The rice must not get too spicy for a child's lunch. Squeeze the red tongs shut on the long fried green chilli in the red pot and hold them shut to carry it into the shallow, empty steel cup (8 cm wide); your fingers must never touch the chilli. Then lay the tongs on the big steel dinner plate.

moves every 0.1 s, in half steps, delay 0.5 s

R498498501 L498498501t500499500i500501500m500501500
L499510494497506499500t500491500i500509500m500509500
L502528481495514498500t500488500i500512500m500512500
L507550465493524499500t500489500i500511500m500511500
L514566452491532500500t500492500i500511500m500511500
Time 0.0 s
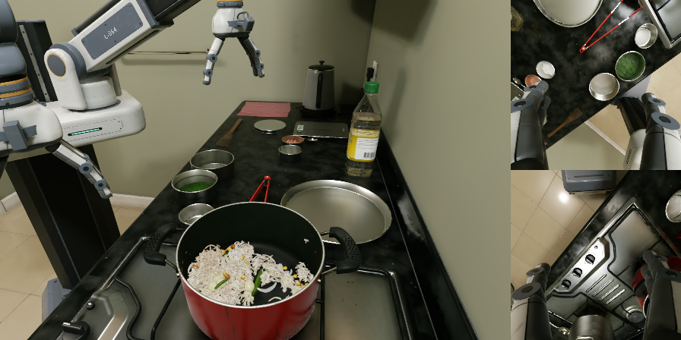C528 R424560340500600501584500554126t500425646i512574647m488574647e404503354 L487534442500600500416500446126t500575645i512426647m488426647e465484447

L519578445487538500500t500493500i500511500m500511500
L522584442484538499500t500494500i500511500m500511500
L523586443484538499500t500494500i500504500m500504500
L523588443484540499500t500494500i500504500m500504500
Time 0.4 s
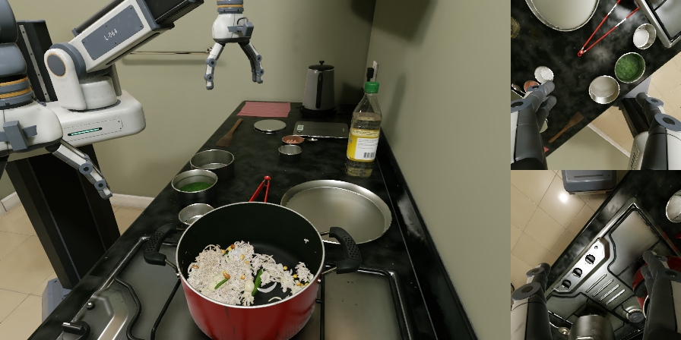C528 R424560340500600501584500554126t500425646i512574647m488574647e404503354 L488537440500600499414500449116t500567646i512434647m488434647e465486447

L523588443483540498500t500497500i500500499m500500499
L524586442484540495500t500497500i500507500m500507500
L525584444484538495500t500499500i500502500m500502500
L523586445484538495500t500498499
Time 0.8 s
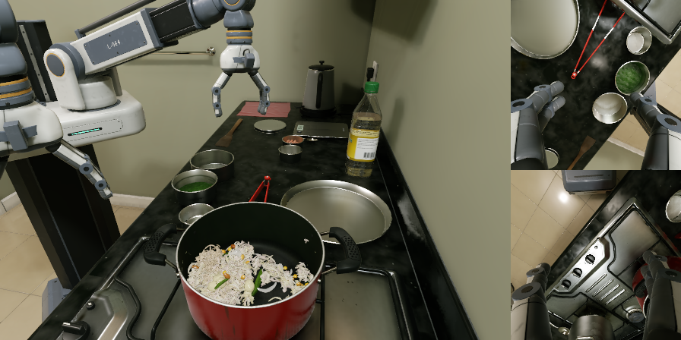C528 R424560340500600501584500554126t500425646i512574647m488574647e404503354 L492555427498599489403496475091t500557646i512449647m488449647e469499442

L519584454487530496500t500490500i500507500m500507500
L513580469489522497500t500498500i500499500m500499500
L505566484494512496500
L501550493496506497500
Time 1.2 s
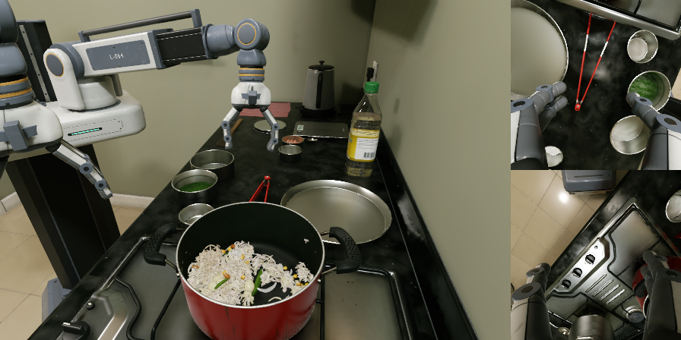C528 R424560340500600501584500554126t500425646i512574647m488574647e404503354 L498574415495598480400496504083t500552646i512452647m488452647e476514437

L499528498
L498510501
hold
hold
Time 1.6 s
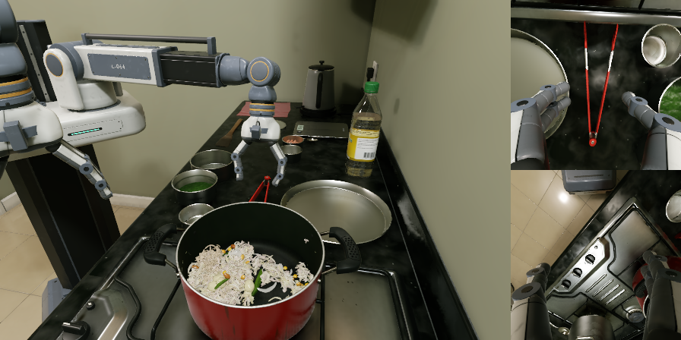C528 R424560340500600501584500554126t500425646i512574647m488574647e404503354 L502591407492596473403499524075t500547646i512455647m488455647e482530432

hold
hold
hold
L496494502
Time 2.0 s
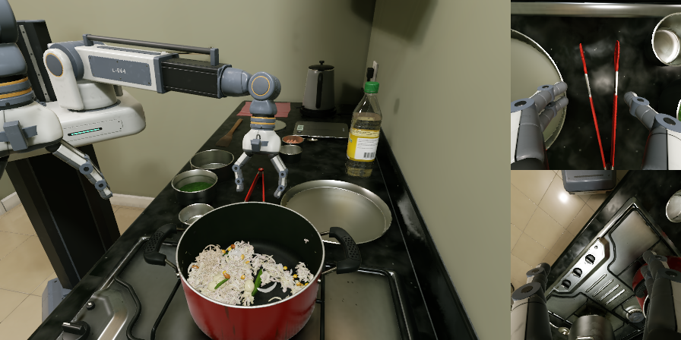C528 R424560340500600501584500554126t500425646i512574647m488574647e404503354 L502597406492596472403500526080t500549646i512452647m488452647e483536432

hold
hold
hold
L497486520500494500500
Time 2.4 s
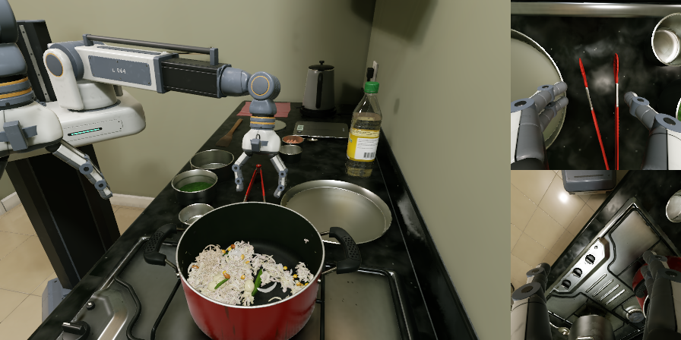C528 R424560340500600501584500554126t500425646i512574647m488574647e404503354 L502597406492596472403500526080t500549646i512452647m488452647e482536432

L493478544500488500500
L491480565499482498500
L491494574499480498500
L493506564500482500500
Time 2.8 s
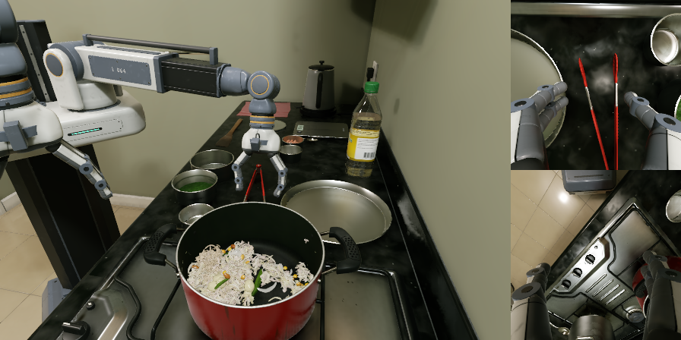C528 R424560340500600501584500554126t500425646i512574647m488574647e404503354 L501596406493596472403500526080t500549646i512452647m488452647e482536432

L494512546500486500500
L497510524500492500500
hold
hold
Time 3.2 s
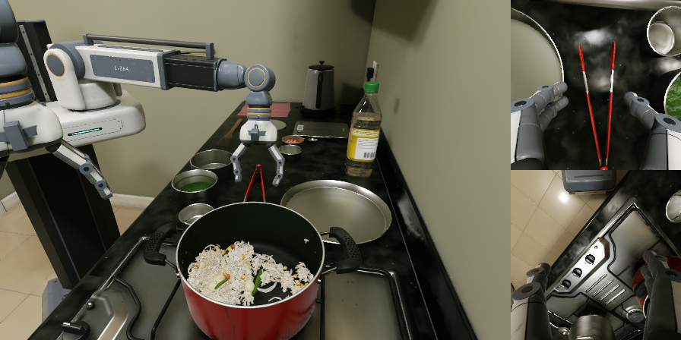C528 R424560340500600501584500554126t500425646i512574647m488574647e404503354 L501593416496596471401501517080t500549646i512452647m488452647e480534439

hold
L497524499t500496500i500505500m500505500
L496552500501500502500
L496558500i500505500m500505500
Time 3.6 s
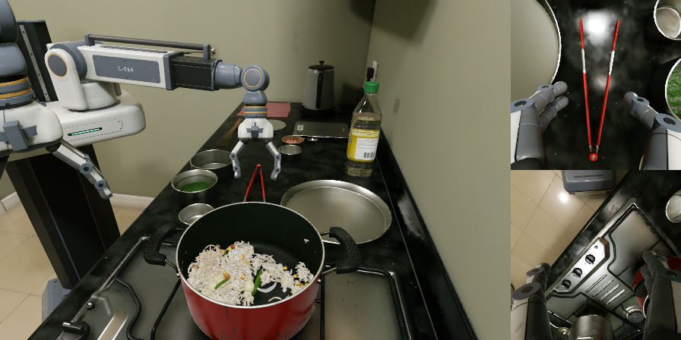C528 R424560340500600501584500554126t500425646i512574647m488574647e404503354 L500596424498595470400500508080t500549646i512452647m488452647e476535447

L498544501t500498500i500505500m500505500
L498522501t500498500i500505500m500505500
L498506501t500498500i500505500m500505500
Lt500496500i500505500m500505500
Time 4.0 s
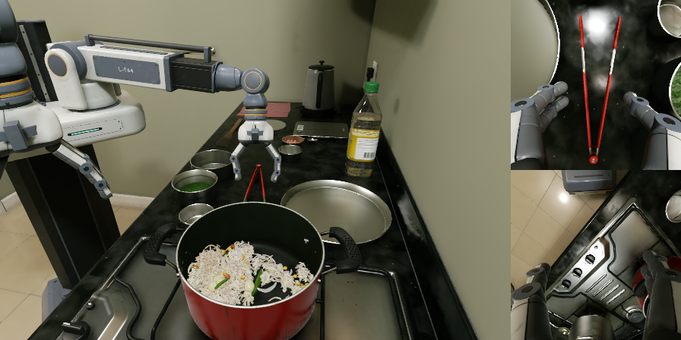C528 R424560340500600501584500554126t500425646i512574647m488574647e404503354 L500599424498596471400500508077t500548646i512454647m488454647e476537447

Lt500496500i500505500m500505500
Lt500496500i500505500m500505500
Lt500495500i500505500m500505500
Lt500495500i500505500m500505500
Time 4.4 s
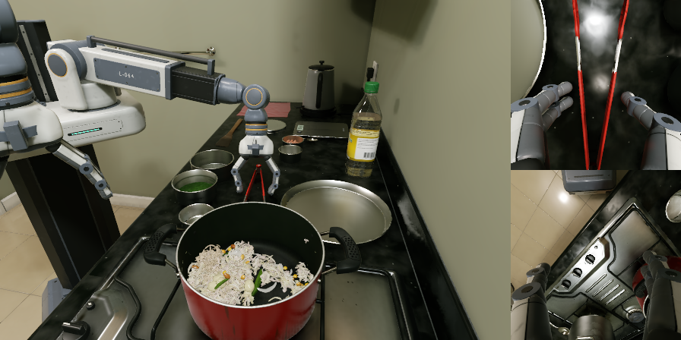C528 R424560340500600501584500554126t500425646i512574647m488574647e404503354 L500607424497596471400499508068t500545646i512460647m488460647e477545447

Lt500495500i500505500m500505500
Lt500495500i500505500m500505500
Lt500495500i500505500m500505500
Lt500494500i500501500m500505500
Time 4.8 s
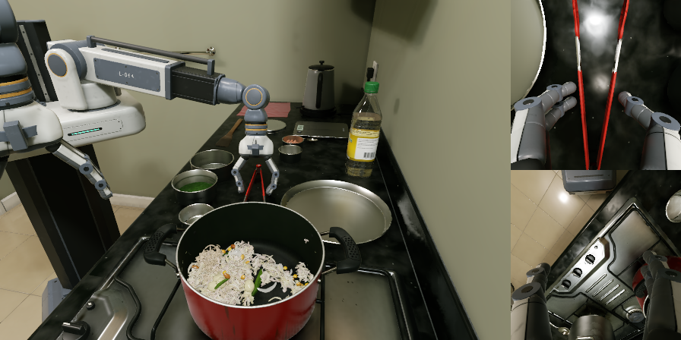C528 R424560340500600501584500554126t500425646i512574647m488574647e404503354 L500607424497596471400499508058t500540646i512465647m488465647e477545447

Lt500494500i500499500m500505500
Lt500499500m500505500
Lt500495499i500506499m500504499
L498498501t500486496i500512497m500510497
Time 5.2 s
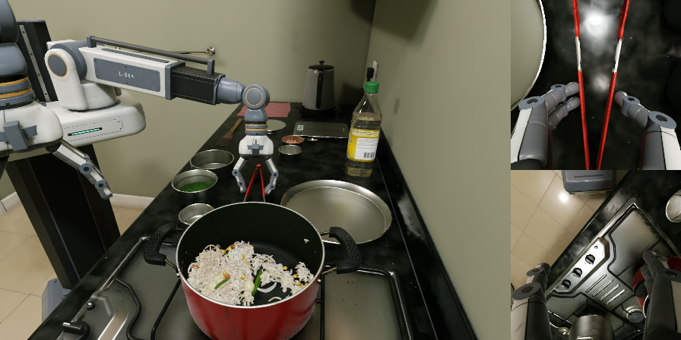C528 R424560340500600501584500554126t500425646i512574647m488574647e404503354 L500607424497596471400499508047t500534646i512470647m488471647e477545447

Lt500478493i500517496m500516495
Lt500479493i500515496m500516495
Lt500483494i500515496m500516495
Li500513497m500514496
Lt500491497m500513496
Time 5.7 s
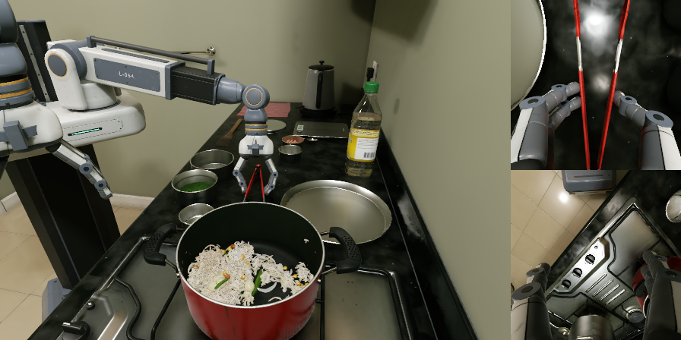C528 R424560340500600501584500554126t500425646i512574647m488574647e404503354 L500607424497596471400499508042t500531646i512470647m488474647e477545447

Lt500496500i500505500m500507499
Lt500495500
L498492501t500493499
L499470498499504498500t500492498i500505499m500508498
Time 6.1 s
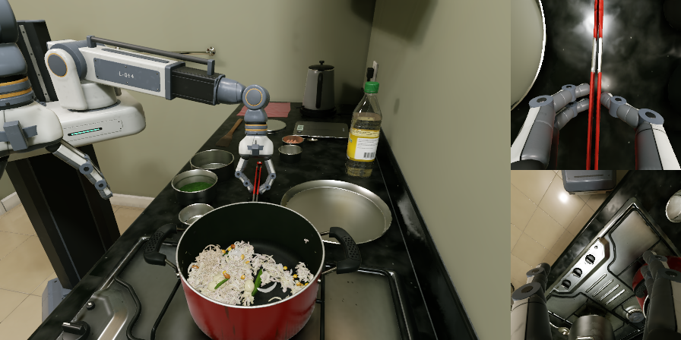C528 R424560340500600501584500554126t500425646i512574647m488574647e404503354 L500608424497596471400499508008t500512641i512487643m488488643e477545447

L499442494499508498500t500491497i500506498
L500414487495516496500i500508497m500509497
L502396477494526492500t500489496i500509497m500510496
L504390469491536491500t500487494i500510496m500512495
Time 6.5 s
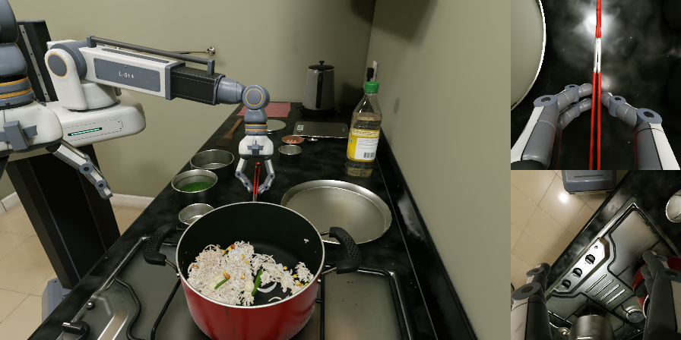C528 R424560340500600501584500554126t500425646i512574647m488574647e404503354 L500608424497596471400499508008t500514643i512488645m488490644e477545447

L503392462490542489500t500485493i500511495m500513494
L503400458488544486500t500484493i500512495m500514494
L503408453487546484500
L503418449486550482500m500515494
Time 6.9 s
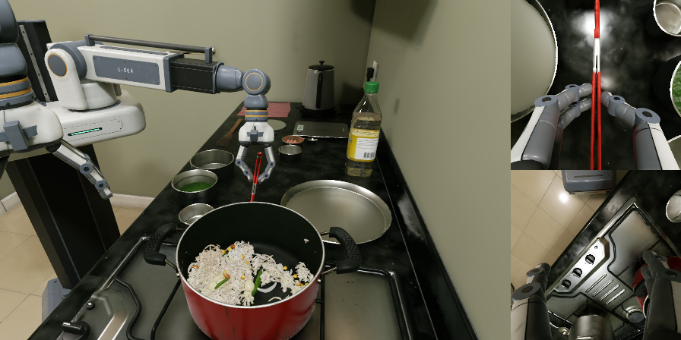C528 R424560340500600501584500554126t500425646i512574647m488574647e404503354 L500595422497595469401502516007t500513644i512489645m488490645e477537447

L501426445488552481500
L499438442487552480500
L497450441488552477500
L496462439489552474500
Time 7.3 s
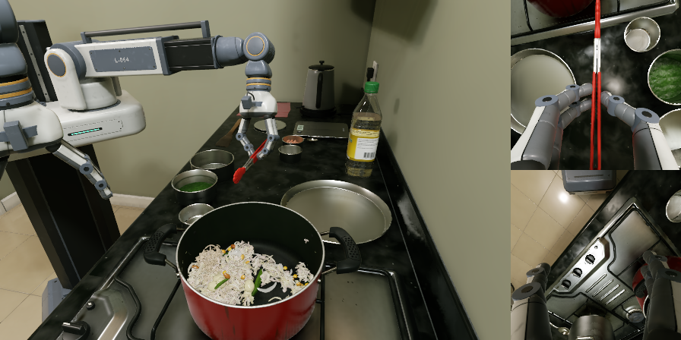C528 R424560340500600501584500554126t500425646i512574647m488574647e404503354 L501574414496593464411512543006t500513644i512489645m488490645e479521443

L495470437489552474500
L493476434488552472500
L493480434490552471500
L492482432492550471500
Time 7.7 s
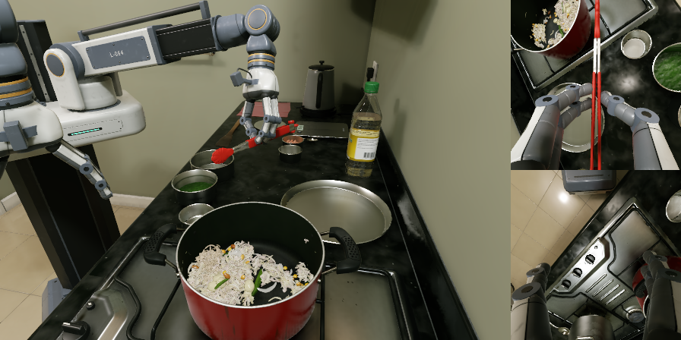C528 R424560340500600501584500554126t500425646i512574647m488574647e404503354 L502561402494591458435528570006t500513644i512489645m488490645e482510436

L492482432493550472500
L492478432490550471500
L493472434490552471500
L493466434490552471500
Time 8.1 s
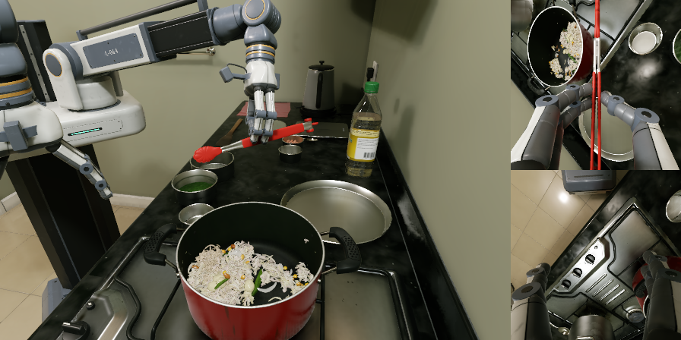C528 R424560340500600501584500554126t500425646i512574647m488574647e404503354 L501556390494589454466541585006t500513644i512489645m488490645e482506428

L493462434490550471500
L493460434488550472500
L493460434488550472500
L492462437490548471500
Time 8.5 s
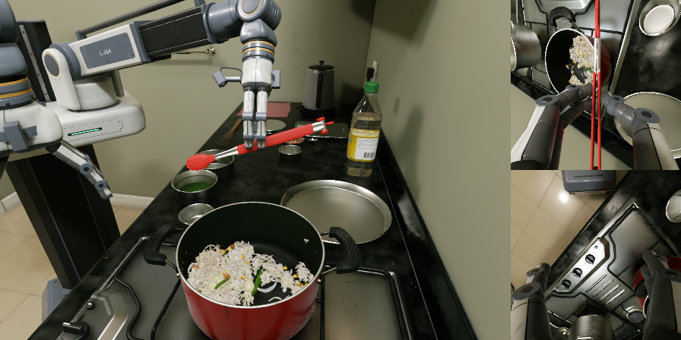C528 R424560340500600501584500554126t500425646i512574647m488574647e404503354 L500553376495587451507549587006t500513644i512489645m488490645e481504417

L493466443491544473500
L493472452491536478500
L495478464492526484500
L494486480495514491500
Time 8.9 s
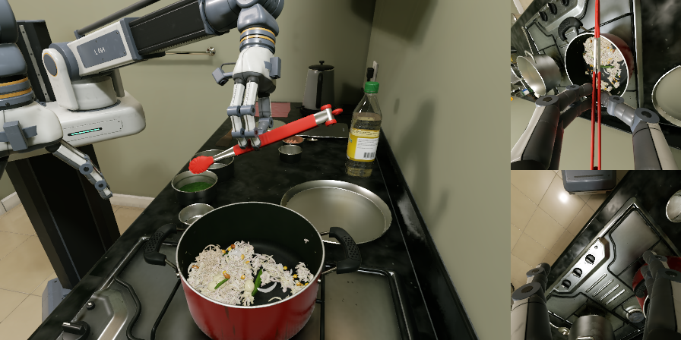C528 R424560340500600501584500554126t500425646i512574647m488574647e404503354 L499546362493585448546549574006t500513644i512489645m488490645e482500407

hold
hold
hold
hold
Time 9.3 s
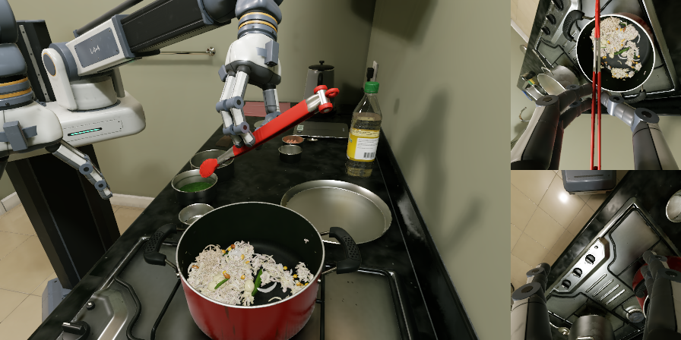C528 R424560340500600501584500554126t500425646i512574647m488574647e404503354 L499539349491582444576542549006t500513644i512489645m488490645e483495398

L498496492496512493500
L497498481491524487500
L496504471487536480500
L497510463485542476500
L495522460483546471500
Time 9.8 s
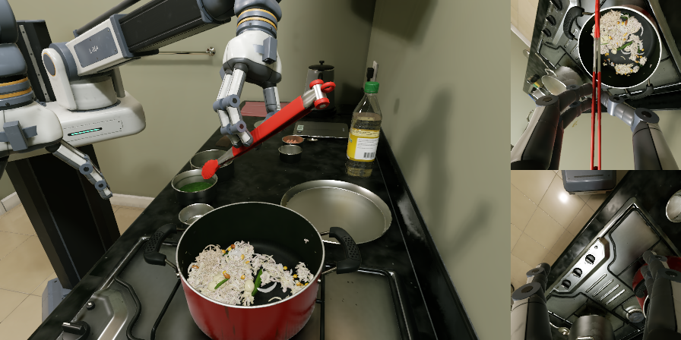C528 R424560340500600501584500554126t500425646i512574647m488574647e404503354 L498539347491582443579540546006t500513644i512489645m488490645e483494396

L495536460480546470500
L493552461479546468500
L494564463479544468500
L495574469481536472500
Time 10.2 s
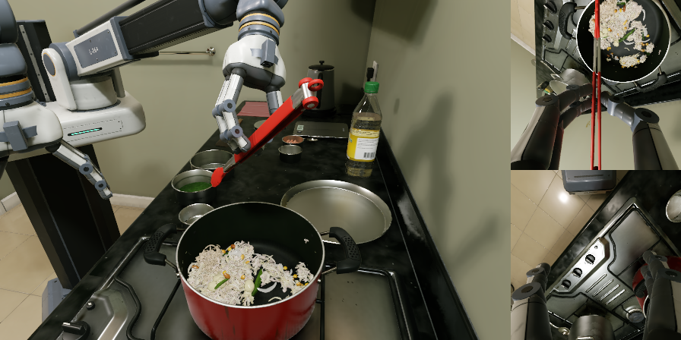C528 R424560340500600501584500554126t500425646i512574647m488574647e404503354 L498540343488579440590534528006t500513644i512489645m488490645e484496394

L497576477485528479500
L497566486491518487500
L497550495495508494500
L497526499498502496500
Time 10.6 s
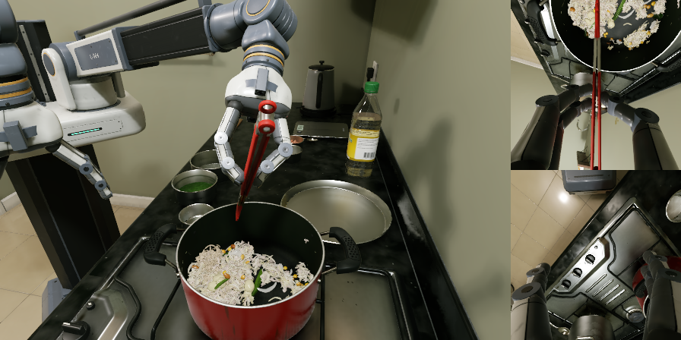C528 R424560340500600501584500554126t500425646i512574647m488574647e404503354 L497549334484574434599515493006t500513644i512489645m488490645e487505389

hold
hold
hold
hold
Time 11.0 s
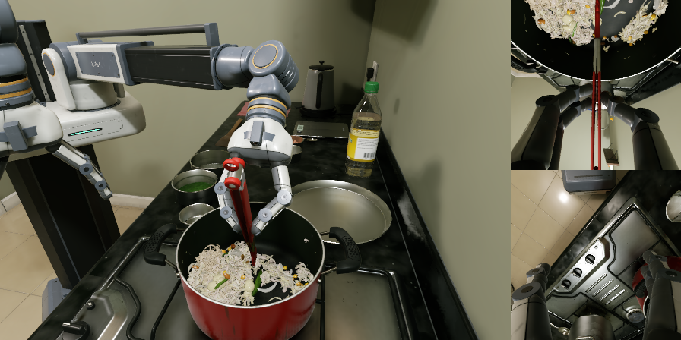C528 R424560340500600501584500554126t500425646i512574647m488574647e404503354 L497564329481570431597501474006t500513644i512489645m488490645e488521386

hold
Lm500515492
L500500500t500492497i500506498m500508497
L504502500t500499500i500501500m500500501
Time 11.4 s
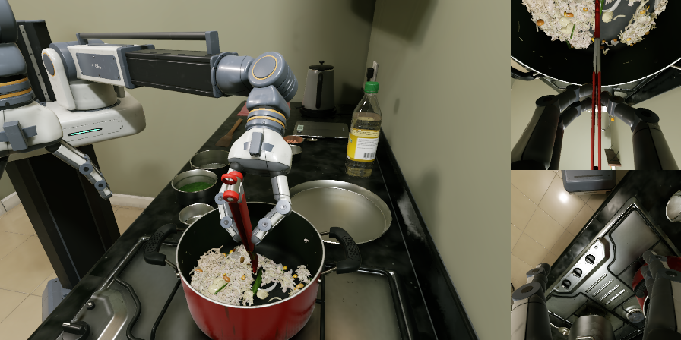C528 R424560340500600501584500554126t500425646i512574647m488574647e404503354 L497566329482570431597500474006t500513644i512489645m488490645e488524386

L504504500t500501500i500499500m500498500
L503504501t500502500i500497500m500497500
L498506501t500502499i500497499m500498499
L498508501
